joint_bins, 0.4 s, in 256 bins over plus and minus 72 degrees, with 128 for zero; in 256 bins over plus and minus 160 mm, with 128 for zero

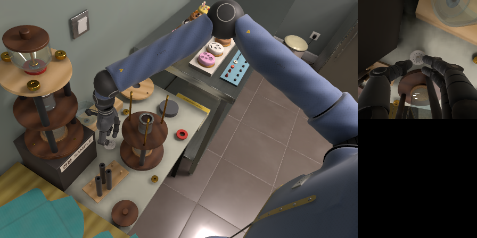R joints 105 1 -128 81 -57 23 -125, 821 89 808, -5 -2 -100, 42 -91 0, 22, tips 0 -23 177, 15 21 178, -15 22 178. Torso joints 649. Camera 298 517 1816, 29 -56 -77, -75 -64 18

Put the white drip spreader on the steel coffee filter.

127 128 128 127 128 127 128 38 128 128 128 128 128 128 128 128 128 128
